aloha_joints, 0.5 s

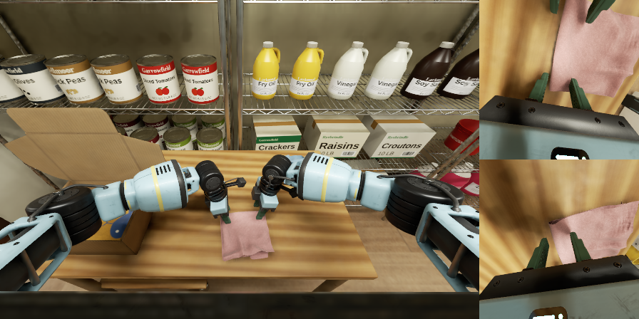R joints 76 23 -91 80 -100 68 142, 461 -67 838, -7 20 -98, -99 -10 5, 43. L joints 70 21 -85 84 71 -71 -23, 447 46 834, -3 -21 -98, -99 -9 5, 42. Torso joints 510. Base. Head 0 44. Camera 105 0 1439, 72 0 -69, 0 -100 0
[1.228, 0.375, -1.490, 1.461, 1.240, -1.241, -0.403, 0.38, 1.325, 0.393, -1.597, 1.394, -1.744, 1.189, 2.473, 0.39, 0.510, 0.000, 0.000, 0.000, 0.001, 0.768]

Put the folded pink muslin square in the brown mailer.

[1.219, 0.368, -1.501, 1.441, 1.235, -1.222, -0.411, 0.38, 1.307, 0.383, -1.601, 1.366, -1.751, 1.174, 2.457, 0.39, 0.510, 0.000, 0.000, 0.000, 0.001, 0.767]
